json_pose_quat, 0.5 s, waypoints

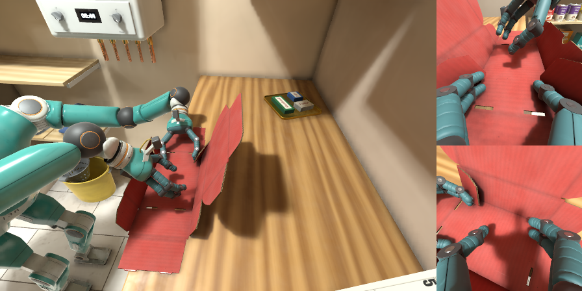R 699 35 50, 60 29 -75, 49 -87 5, 67, tips 0 -44 146, 12 40 146, -12 41 147. L 674 150 19, 20 -88 -43, -98 -17 -10, 82, tips 0 50 145, 12 -50 146, -12 -49 147. Base. Camera 862 -305 492, -10 74 -66, 99 14 1
{"right": {"position": [0.699, 0.035, 0.050], "rotation": [0.066, -0.902, -0.244, -0.350], "gripper": 0.067, "thumb": [0.000, -0.044, 0.146], "index": [0.012, 0.040, 0.146], "middle": [-0.012, 0.041, 0.147]}, "left": {"position": [0.674, 0.150, 0.019], "rotation": [0.313, 0.630, -0.562, 0.435], "gripper": 0.082, "thumb": [0.000, 0.050, 0.145], "index": [0.012, -0.050, 0.146], "middle": [-0.012, -0.049, 0.147]}, "base": [0.000, 0.000, 0.000]}

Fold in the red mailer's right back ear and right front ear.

{"right": {"position": [0.701, -0.055, 0.056], "rotation": [0.228, -0.767, -0.444, -0.404], "gripper": 0.064, "thumb": [0.000, -0.042, 0.145]}, "left": {"position": [0.677, 0.151, -0.005], "rotation": [0.305, 0.638, -0.569, 0.421], "gripper": 0.090, "thumb": [0.000, 0.054, 0.145], "index": [0.012, -0.049, 0.146], "middle": [-0.012, -0.052, 0.147]}}
